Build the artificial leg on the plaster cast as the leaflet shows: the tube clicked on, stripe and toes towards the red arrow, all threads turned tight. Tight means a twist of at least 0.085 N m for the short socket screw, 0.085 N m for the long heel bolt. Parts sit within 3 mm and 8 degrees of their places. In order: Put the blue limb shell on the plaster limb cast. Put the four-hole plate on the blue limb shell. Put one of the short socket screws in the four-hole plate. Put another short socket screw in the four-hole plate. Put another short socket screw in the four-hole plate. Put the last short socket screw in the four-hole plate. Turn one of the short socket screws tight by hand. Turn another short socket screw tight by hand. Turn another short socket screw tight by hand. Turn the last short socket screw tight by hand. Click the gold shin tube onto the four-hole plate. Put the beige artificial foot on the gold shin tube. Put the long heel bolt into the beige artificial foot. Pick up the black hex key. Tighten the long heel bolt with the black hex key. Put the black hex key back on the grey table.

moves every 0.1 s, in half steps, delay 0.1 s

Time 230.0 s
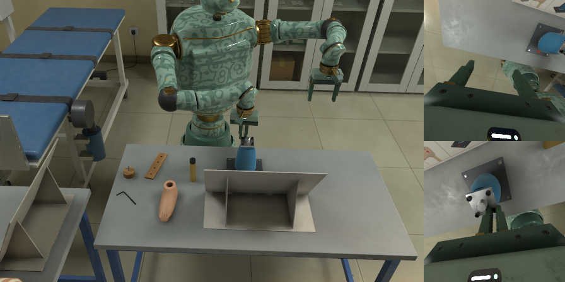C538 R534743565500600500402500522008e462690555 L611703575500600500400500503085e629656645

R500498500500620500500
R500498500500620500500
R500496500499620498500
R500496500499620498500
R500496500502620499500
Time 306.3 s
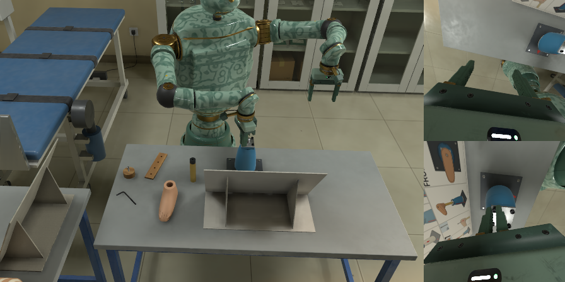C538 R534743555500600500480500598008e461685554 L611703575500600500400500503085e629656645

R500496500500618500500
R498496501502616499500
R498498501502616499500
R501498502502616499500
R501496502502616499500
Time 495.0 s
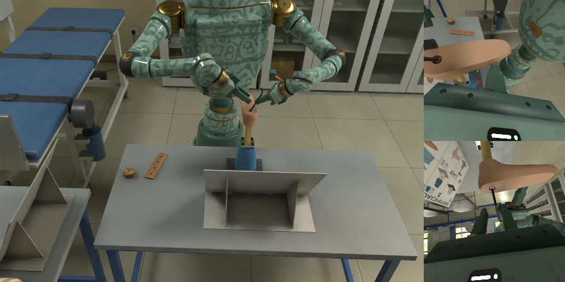C538 R537691559578562507491501600030e424666575 L547710582431564534544500590000e630679619

R496498501501500480500
R500498500501500487500
R500498500501500494500
hold
hold
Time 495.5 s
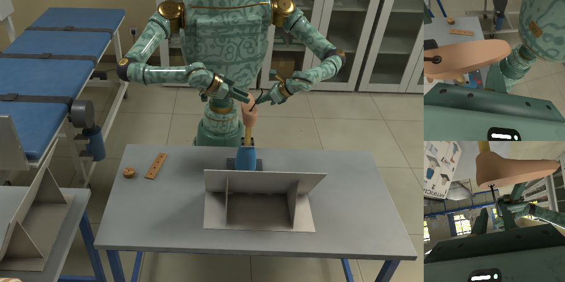C538 R536691559587548508491501600030e420672580 L547710582431564534544500590000e630679619

R504502502500500500492
R509504503
R518508505
R522510504499500498500
R527512504
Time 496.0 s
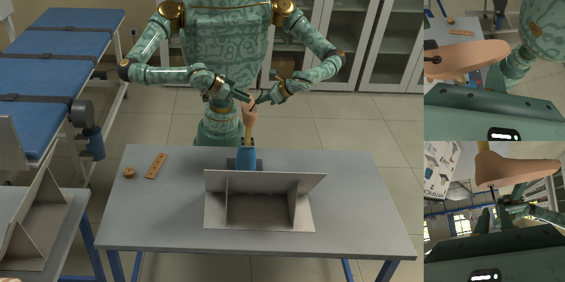C538 R538691560587548508491501600022e422673579 L547710582431564534544500590000e630679619

R528512505501500497500
R527510504
R525510505
R519508504499500498500
R512506504
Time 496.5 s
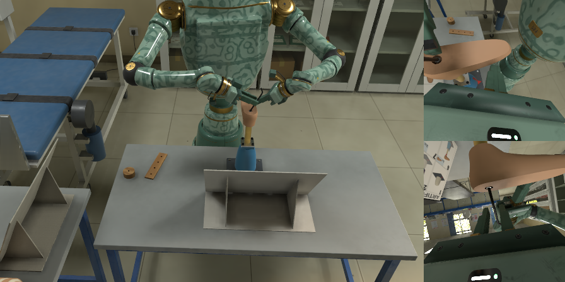C538 R545694561588547508491501600022e427676578 L547710582431564534544500590000e630679619

hold
hold
hold
R500498500500500500478
hold
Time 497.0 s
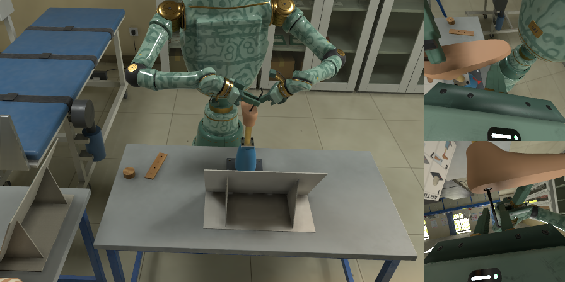C538 R547695561588546508491501600021e428677578 L547710582431564534544500590000e630679619

hold
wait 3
R501496502 L506498501
R502490503 L513496501
R499480503 L524492500
R496470501 L536488500
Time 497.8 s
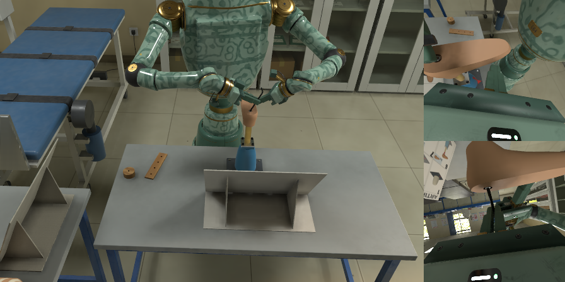C538 R547694561588546508491501600004e429677577 L548709582431564534544500590000e631679620

R487460499 L554480497499496496500
R476458500498498504500 L569474494500490493530
R450466498493492512500 L590470490498482487500
R426480495490486521500 L605468484495474482500
R402496491487478531500 L615468480495466479500
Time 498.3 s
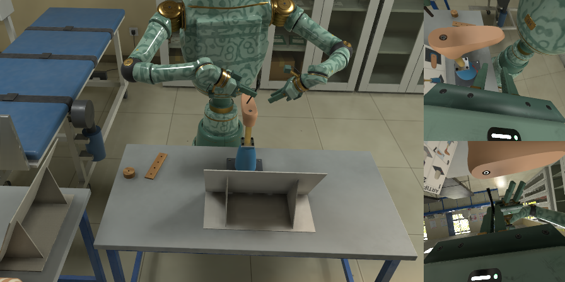C538 R541686561586550508489503599004e424670576 L564704580432568528537499593030e639672626

R385506491483472538500 L616470479494462477500
R375510491482470541500 L612468480494464480500
R372512490483468543500 L602470484496470483500
R371512488485466542500 L579476488498480489500
R372510486488464542500 L550484492498488494500
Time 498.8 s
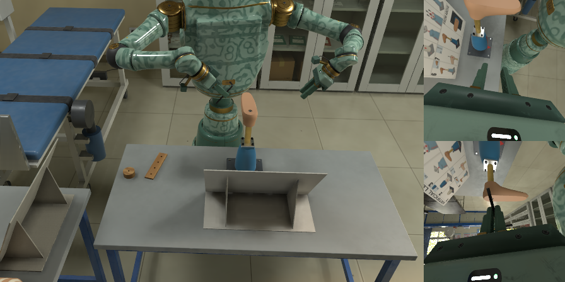C538 R512687558564575516464511593004e412657580 L593696575440580505507500600030e649660641

R373510487489464541500 L524492496
R381508489491466537500
R408508493494474531500
R439504496497482521500
R469502497
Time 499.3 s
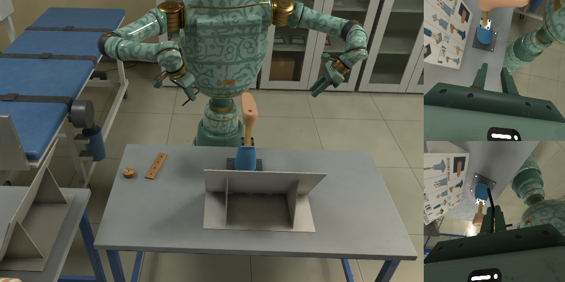C538 R482690554531592522437503577004e406649583 L600694574442582501502500600030e650657643

R489502498501496504500
hold
hold
R499498503
hold
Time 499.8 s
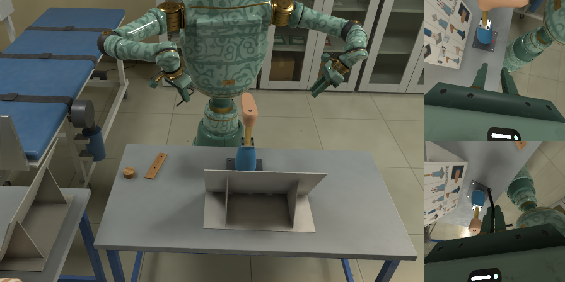C538 R478690554525594523433500574004e406648583 L600694574442582501502500600030e650658643

hold
L498498501
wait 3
R500502500 L499502503
R500512500e499508498 L499512503e500514500
R500524500e499522496 L500524500e502530499
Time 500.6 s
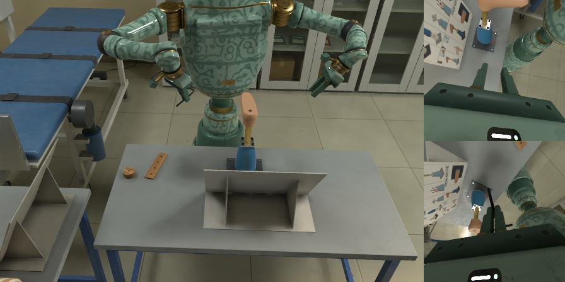C538 R478690554525594523433500574004e405648584 L600694574442582501502500600030e650658643

R500538500e498540494 L499538498e502544496
R499546498e498552494 L500548500e503548498
R500556500e498556494 L500556500e502552499
R501552502e498550494 L500550500e503548498
R501548502e497548492 L500548500e503546498
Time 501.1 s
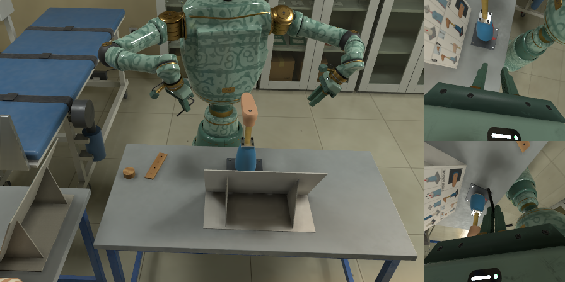C538 R478702553525594523433500574004e405658582 L600706574442582501502500600030e650668643

R500544500e497548492 L500544500e505546497
R500542500e497548492 L500544500e505546497
R498544501501500502500e497550492 L501546502e505546497
R498546501e497550492 L499544503e505546497
R500544500e497548492 L499542503e505544497
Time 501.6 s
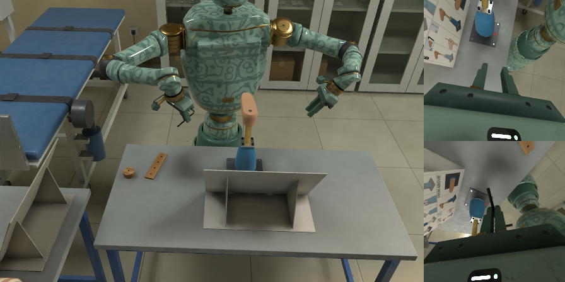C538 R478714553525594523433499574004e404671580 L600718574442582501502500600030e652680642

R500540500e496546493 L500542500e505542497
R501542502e496546493 L500542500e505542497
R501542502e496546493 L499542503e505542497
R501542502e496546493 L499540503e505540497
R499540503e494544495 L498540501e505538497
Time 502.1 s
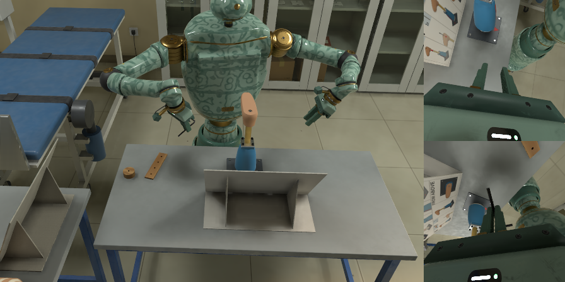C538 R478726553525594523433499575004e403683578 L600730574442582501502500600030e653692642

R498534501e494540495 L500536500e506536498
R499526503e494536492 L499526503e506534498
Re496526493 L499514503e504524499
R499504503500500500500 L499502503
hold
